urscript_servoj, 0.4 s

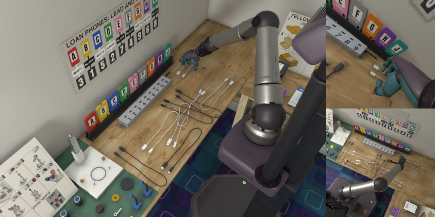R joints 48 58 26 84 17 16 -64, 617 -230 73, 0 0 -100, 98 18 0, 16, tips 17 24 106, 17 67 107, 6 43 74, -10 40 66, -21 39 59. Torso joints 684. Base. Camera -126 756 1168, 45 -47 -76, -72 -69 0
servoj([0.8370, 1.0132, 0.4614, 1.4577, 0.3003, 0.2794, -1.1170])
rq_move(212)
set_thumb([0.017, 0.024, 0.106])
set_index([0.017, 0.067, 0.107])
set_middle([0.006, 0.043, 0.074])
set_ring([-0.010, 0.040, 0.066])
set_little([-0.021, 0.039, 0.059])
set_torso([0.684])
set_base([0.000, 0.000, 0.0000])

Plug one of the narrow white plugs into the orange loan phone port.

servoj([0.7885, 1.1197, 0.4457, 1.3361, 0.2801, 0.2924, -1.1216])
rq_move(229)
set_thumb([0.017, 0.029, 0.105])
set_index([0.018, 0.061, 0.106])
set_middle([0.006, 0.043, 0.073])
set_ring([-0.010, 0.040, 0.064])
set_little([-0.021, 0.040, 0.059])
set_base([0.000, 0.000, 0.0001])
